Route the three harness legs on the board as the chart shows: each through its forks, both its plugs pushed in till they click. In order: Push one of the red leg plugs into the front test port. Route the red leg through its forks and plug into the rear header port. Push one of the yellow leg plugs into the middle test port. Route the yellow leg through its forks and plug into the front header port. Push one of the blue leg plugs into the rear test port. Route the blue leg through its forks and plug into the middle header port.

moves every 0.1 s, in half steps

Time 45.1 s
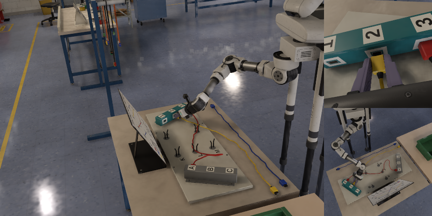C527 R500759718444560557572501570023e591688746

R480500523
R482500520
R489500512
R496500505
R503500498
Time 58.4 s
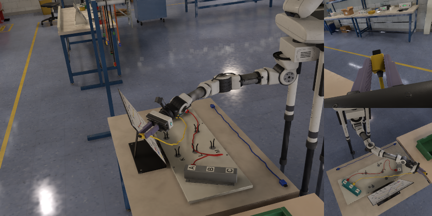C527 R467684542435518426425496566023e564680655

hold
hold
R505516504501502502500
R510530508501504504500
R501544504498506508500
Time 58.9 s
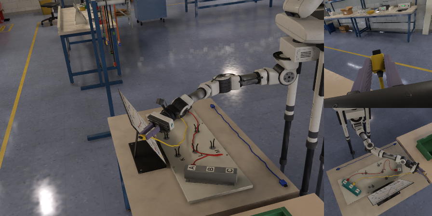C527 R468686543434518427426495567023e563683657

R488548501497506509500
R489548498500506510500
R500536507502502506500
R531504525506490501500e486492562
R563476547510480493500e476446611
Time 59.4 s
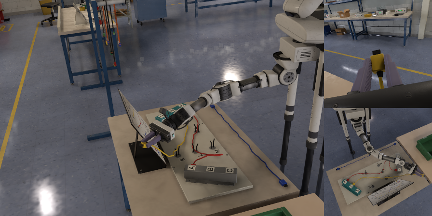C527 R467696544431514429428491569023e563692660

R584464559514472488500e478412628
R592466558514470485500e493396623
R592472558516470484500e504386603
R592478558516470484500
R593488555514470485500
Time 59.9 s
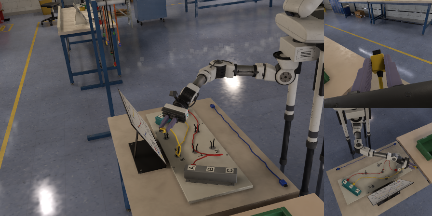C527 R488687558450527418414492550023e562670688

R594496550515472487500
R593512546514478488500
R590524543513486491500
R588538542512492492500
R588550537512492492500
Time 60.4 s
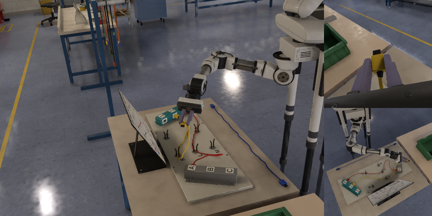C527 R510689570468540414406495533023e566665706

R588564534512492492500
R589570532512492492500
R590572533511494495500
R589570532511494495500
R589570532512494492500
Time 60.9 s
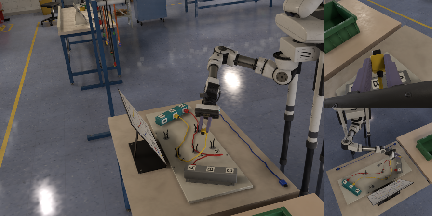C527 R532704579474549417404497528023e571662716

R588572530512492492500
R586572531512492492500
R581572527511494495500
R567580517508496494500
R551588504505496497500e493570500
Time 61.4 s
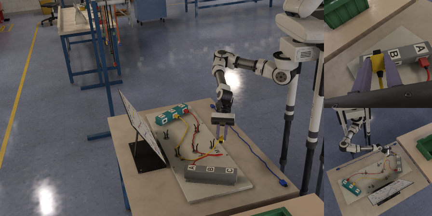C527 R554722586482558421402499522023e572672722

R534594494
R527596487
R523598484e498600487
R520594484
R518582488
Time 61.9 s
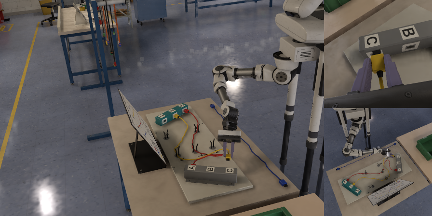C527 R562746584483559421402500521023e571696719

R515564490
R508538494
hold
R500502500
hold
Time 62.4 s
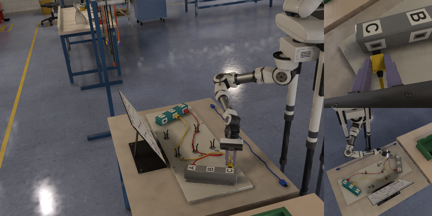C527 R564757582483559421402500521023e573705718

hold
R497502488
R493504476
R493506476
R497506488
R498506494
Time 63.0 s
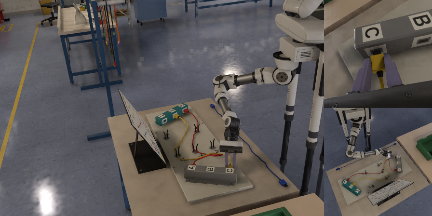C527 R563759578483560421402500521023e571707714

R500506493
R498502487
R497500481e489492481
R493500476e487490473
R494500473e489498473
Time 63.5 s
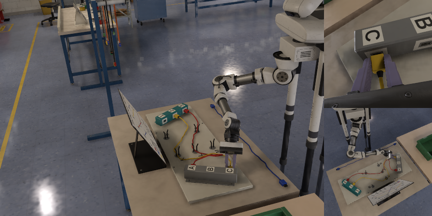C527 R563759576483560422402500521023e570706711

R494500477e495506482
Re498506489
R497500495
R499500506
R502500506
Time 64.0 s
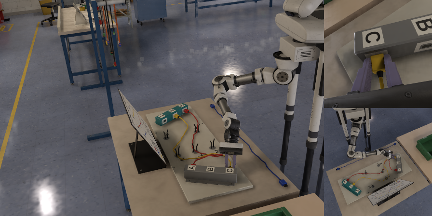C527 R562759575483560422402500521023e570706711

hold
hold
R501500502500498500514
R500500500
R499500498
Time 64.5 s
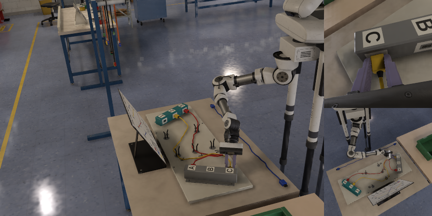C527 R562759575483559421402500521023e570707711

R501492502
R503460515
R504426531
R497416543500504500500e504434545
R489430548500510500500e511446545
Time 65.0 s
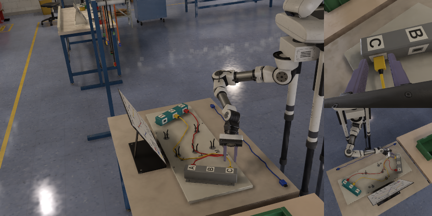C527 R563747580483559421402500521037e570698717

R473456557502522499500
R457474565501534497500
R447488572501540497500
R443494572502542499500e534526543
R441496574502540499500
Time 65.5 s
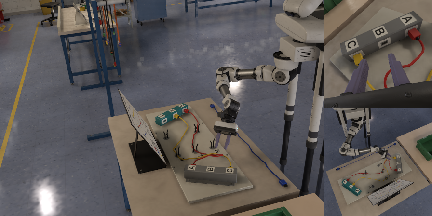C527 R552740597463560429412501547037e578700729

R442496575502540499500
R442496575502542499500
R444496574502542499500e525516522
R445496576502542499500e522508522
R443494577502542499500
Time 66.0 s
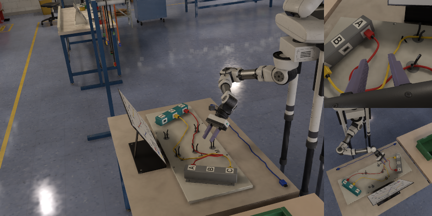C527 R538739616441562447434502575037e585704737

R444494579503542498500
R444496579504540499500
R450496580503540501500
R456496581502542499500e511506509
R464498582502542499500e509500510
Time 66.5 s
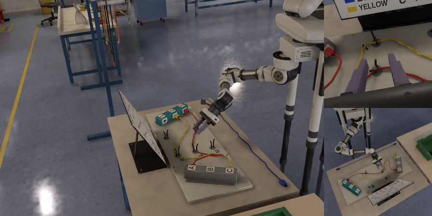C527 R524738636428563472465501594037e589706740

R471498585502542499500
R482498587502540499500
R491500590502540499500
R501502594502542499500
R509502595502542499500e526504521
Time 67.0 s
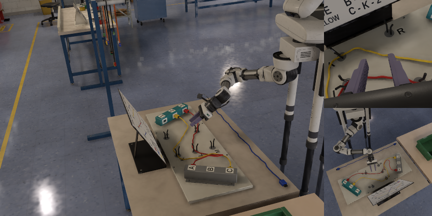C527 R520738658423564500500500600037e595708745

R518502599502542499500e531500525
R528504602502542499500e533484531
R536506604500542500500e531450539
R544508605501540502500e529414543
R551508608501542502500e530402540
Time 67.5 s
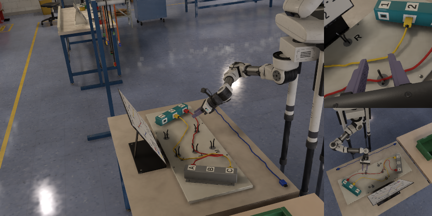C527 R527739684428564527535500594037e603699753

R557508609502542499500e532400534
R558506608501542497500
R559506609501542497500
R560510607499542498500e543418521
R560508607500542500500e537394516
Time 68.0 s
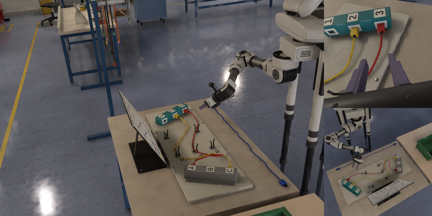C527 R542741711442565550566500575037e615682761

R558504608503542501500e547430516
R562508606500542500500e558466519
R562510606499542498500e554458512
R560506604502542499500
R556512597502540499500
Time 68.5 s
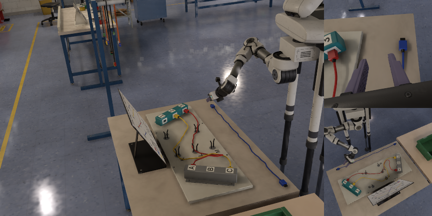C527 R557743738464564568588500547037e628668765

R549520590500538500500
R535534573500526500500
R518548555500514500500
R504560538
R496564527
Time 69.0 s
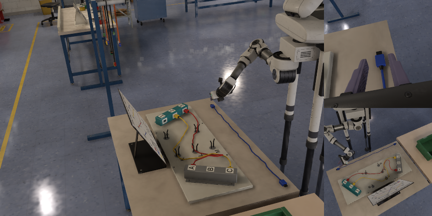C527 R564753756478564573596500529037e637673768

R497544514
hold
R500500500
hold
hold
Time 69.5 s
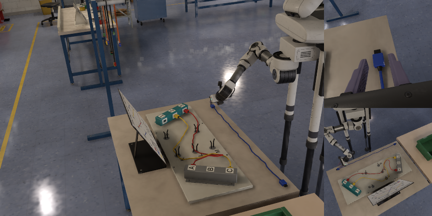C527 R564758757478564573596500529037e636677768

R495518511
R490536521
R488546525500502500500e486524497
R488544522e487518499
R493528514e492512498
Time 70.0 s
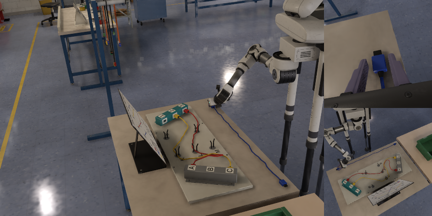C527 R561767762478564574596500528037e634681767

Re498508501
hold
R500498500500500500463
hold
hold
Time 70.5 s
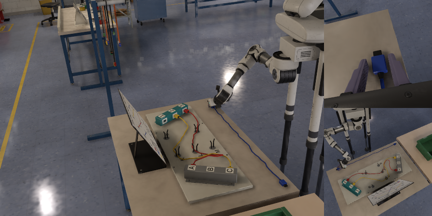C527 R561768762478564574596500528036e634682767

hold
hold
hold
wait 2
R481466479500496500500
R464432457500490500500
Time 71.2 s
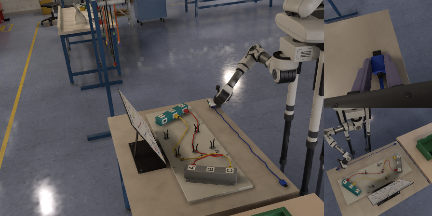C527 R561767762478564574596500528023e634681767

R452410443499486498500
R453412445499486498500
R450414444500486500500
R452416443500486500500
R451416441500488500500
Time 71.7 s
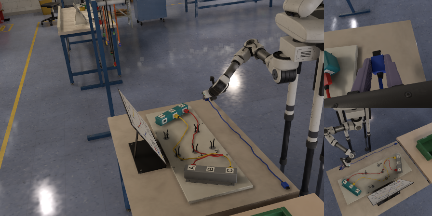C527 R548744747469564570592500540023e626670765

R450420440500488500500
R447424439500488500500
R446426438500488500500e454464471
R444428434500490500500e449464467
R444432432500492500500
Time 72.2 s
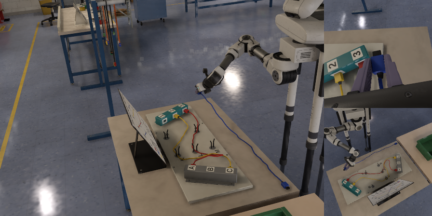C527 R535724731463565567587500549023e614661758

R440434429497492499500
R440438429497490499500
R439438428500490500500
R441438427500492500500
R441438427500492500500
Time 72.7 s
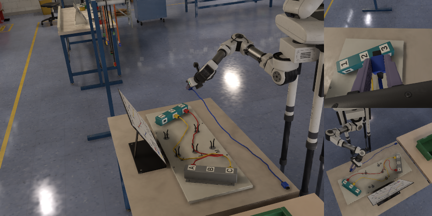C527 R522710715459565563583499555023e599655748

R439438428498490501500
R439438428498490501500
R441438427497490499500
R441438427499490498500
R441436427500490500500
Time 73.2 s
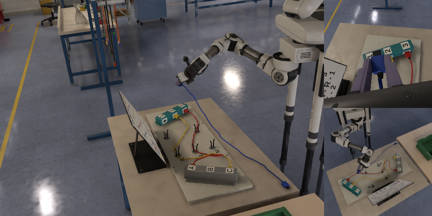C527 R507694696454567559579500561023e587650733

R439436428500492500500
R444442432498492501500
R464462454
hold
R498498501
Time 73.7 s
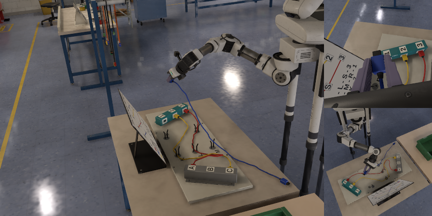C527 R495681681451567556575500566023e579646720

hold
hold
hold
hold
hold
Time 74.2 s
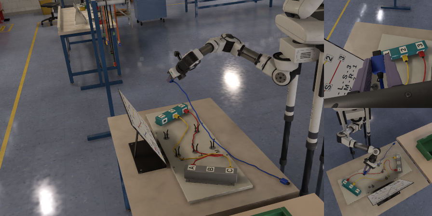C527 R495681681451567556575500566023e580646721

hold
hold
hold
hold
R509518510
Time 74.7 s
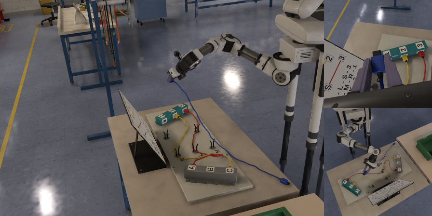C527 R495681681451567556575500566023e580646721

R517536522
R513560520
R503574508
R491586497
R479592495502502499500
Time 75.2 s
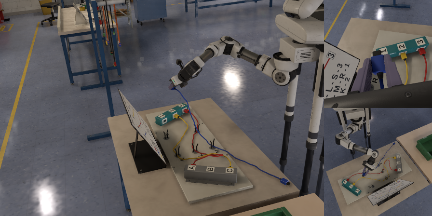C527 R497694684451567556575500566023e579653725

R467596494
R458602492501504502500
R456604491
R456604491501504502500
R456602491501504502500
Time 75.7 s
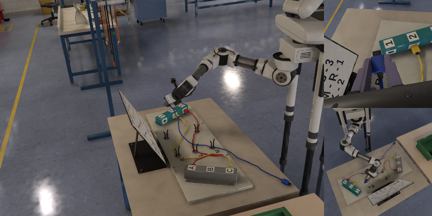C527 R487722682453566558577499563023e571667718

R456602491502504503500
R456596491
R461588492501502502500
R469574494501502502500
R478564496
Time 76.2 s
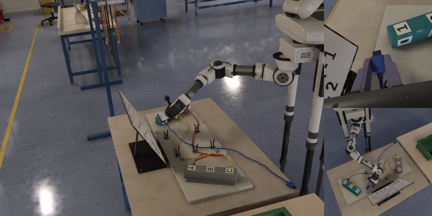C527 R477745680454565561579499561023e565682707

R487554499
R496550498
R499546498
R501544502
R510532515500498500500
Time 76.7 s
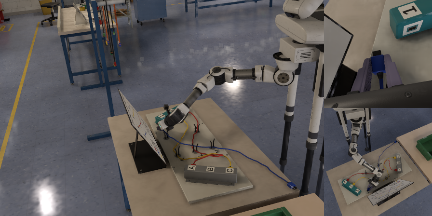C527 R475758680454564561579500561023e564689704

R522516529500496500500
R531502542500492500500
R534496547500490500500
R535494549500490500500
R535492549500492500500
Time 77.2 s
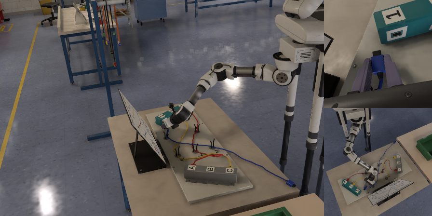C527 R481760688450564558576500565023e569687717

R538492549499492498500
R536494546501492497500
R523496530502494499500
hold
hold
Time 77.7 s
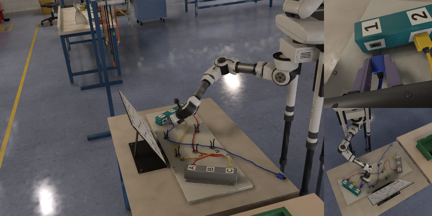C527 R489758698447564555572500570023e575684728

hold
hold
R488500511
R479502519498500501500
R481506518
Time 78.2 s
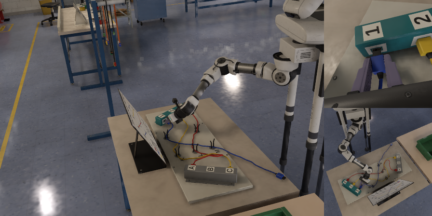C527 R486758700447564555572500569023e575684728

R490508509
R495506503
R495504503
R491502508
R485500517
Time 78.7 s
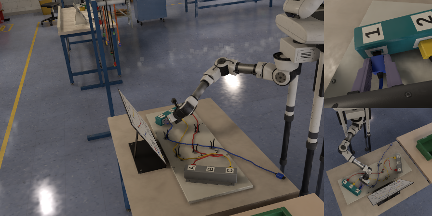C527 R485759702447564555572500569023e575685728

R478500522
R477500523
hold
hold
R493500504
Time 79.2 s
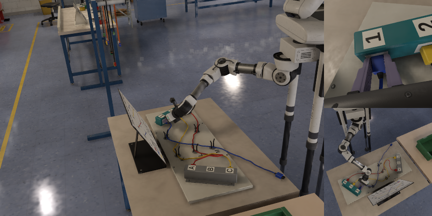C527 R483759703447565555572500569023e575685728

R501500497
R502500496
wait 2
R500500500500500500514
hold
R498500501
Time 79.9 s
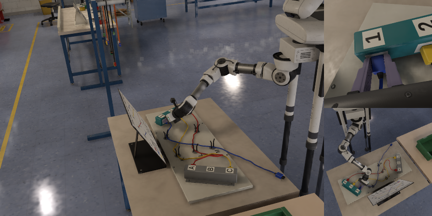C527 R483759703447564555572500569023e575685729

R501494497
R509460489
R520424477e507444507
R526414468500494500500e508440509
R528430459500488500500e512448511
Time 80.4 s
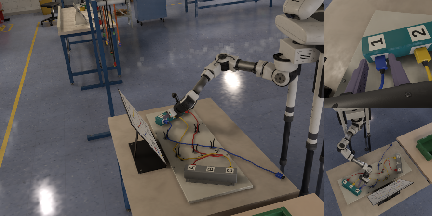C527 R486748699445564554571501571037e577677730

R525456452499478498500e516462516
R524478443499466498500
R524488436500460500500
R526494434500458500500
R526496434500458500500
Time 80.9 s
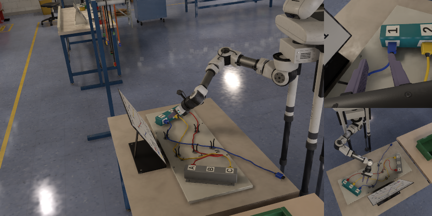C527 R492741687434564539552501586037e580670734

R526498434500458500500
R527498433500458500500
R527496433500458500500e511484509
R527496433500458500500e510482508
R527496433500458500500
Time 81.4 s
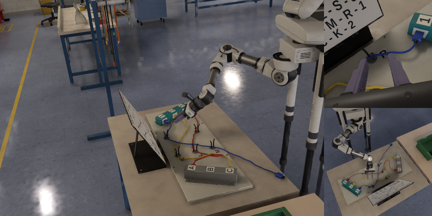C527 R500740668424564510514500599037e584667737

R529498432499458498500
R529496432499458498500
R532496433500460500500e506486506
R533496434500460500500e503482498
R535496433500458500500
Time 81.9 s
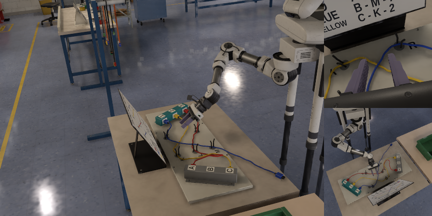C527 R508739651425564483478500598037e585664738

R536498435499458498500
R541496436499458498500
R544498437500458500500
R550500438500458500500e501500502
R551500439500458500500e501502504
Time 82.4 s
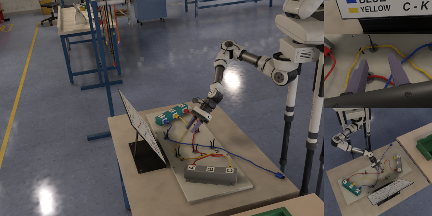C527 R519738635436564458444500583037e585663738

R555500441497458499500e500494500
R559500441497458499500e497494495
R565502442497458499500e496498493
R566502444497458499500e493494490
R571504447497458499500e492492488
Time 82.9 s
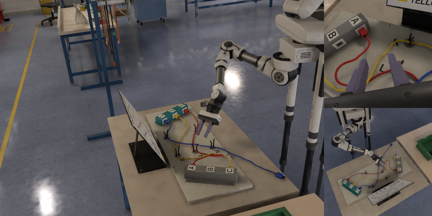C527 R534738620456563437418501558037e584662736

R575502447497458499500e489484481
R578504447497458499500e485474471
R580504451497458499500e483462461
R583506451497458499500e481460457
R586506452497458499500e479462451
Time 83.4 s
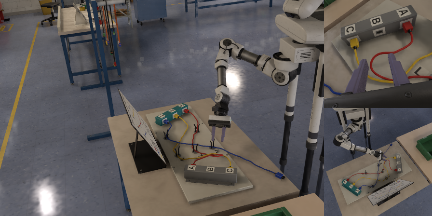C527 R552739609479562425404502528037e581656729

R587506453497458499500e478462442
R585506455497458499500
R586506456497458499500
R586506456497458499500
R586506456497458499500e477478426
